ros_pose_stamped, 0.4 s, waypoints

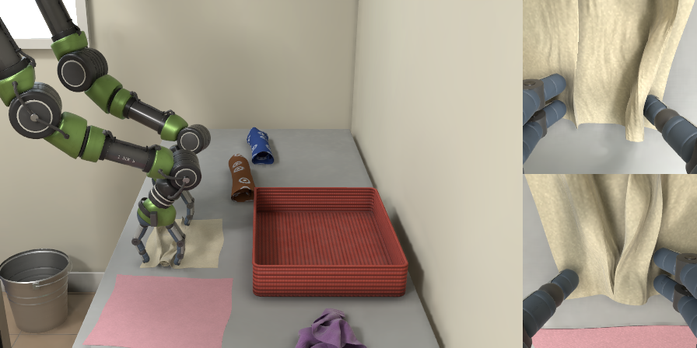R 437 -111 819, 1 0 -100, 100 -1 1, 59, tips 0 -34 148, 12 42 150, -12 43 149. L 439 103 820, 1 0 -100, -100 1 -1, 58, tips 0 32 148, 12 -43 150, -12 -43 150. Base. Camera 677 -1503 1587, 0 93 -37, 100 0 0
right_pose: {position: {x: 0.4373, y: -0.1112, z: 0.8194}, orientation: {x: 0.712, y: 0.702, z: 0.004, w: 0.001}}
right_gripper: {position: 0.0592}
right_thumb: {thumb_x: 0.0000, thumb_y: -0.0337, thumb_z: 0.1478}
right_index: {index_x: 0.0115, index_y: 0.0424, index_z: 0.1496}
right_middle: {middle_x: -0.0115, middle_y: 0.0427, middle_z: 0.1494}
left_pose: {position: {x: 0.4390, y: 0.1033, z: 0.8197}, orientation: {x: -0.703, y: 0.711, z: -0.003, w: 0.001}}
left_gripper: {position: 0.0580}
left_thumb: {thumb_x: 0.0000, thumb_y: 0.0324, thumb_z: 0.1481}
left_index: {index_x: 0.0115, index_y: -0.0426, index_z: 0.1499}
left_middle: {middle_x: -0.0115, middle_y: -0.0427, middle_z: 0.1497}
base: {forward: 0.0000, left: 0.0000, turn_left: 0.000}

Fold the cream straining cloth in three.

right_pose: {position: {x: 0.4345, y: -0.1119, z: 0.8140}, orientation: {x: 0.712, y: 0.702, z: 0.000, w: -0.003}}
right_gripper: {position: 0.0699}
right_thumb: {thumb_x: 0.0000, thumb_y: -0.0484, thumb_z: 0.1462}
right_index: {index_x: 0.0115, index_y: 0.0482, index_z: 0.1473}
right_middle: {middle_x: -0.0115, middle_y: 0.0483, middle_z: 0.1471}
left_pose: {position: {x: 0.4352, y: 0.1042, z: 0.8136}, orientation: {x: -0.703, y: 0.711, z: 0.003, w: -0.004}}
left_gripper: {position: 0.0631}
left_thumb: {thumb_x: 0.0000, thumb_y: 0.0456, thumb_z: 0.1461}
left_index: {index_x: 0.0115, index_y: -0.0465, index_z: 0.1476}
left_middle: {middle_x: -0.0115, middle_y: -0.0461, middle_z: 0.1474}
base: {forward: -0.0001, left: -0.0001, turn_left: 0.000}
